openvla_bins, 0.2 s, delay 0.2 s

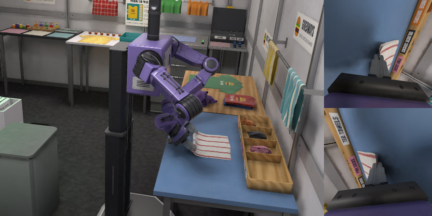R 158 208 1883, 71 68 17, -69 64 35, 3. L 186 135 2068, 72 68 16, 69 -64 -35, 3. Base. Camera 1709, 6 -93 -37

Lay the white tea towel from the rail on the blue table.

129 128 129 128 128 128 42 128 128 128 128 128 128 43 128 128 128
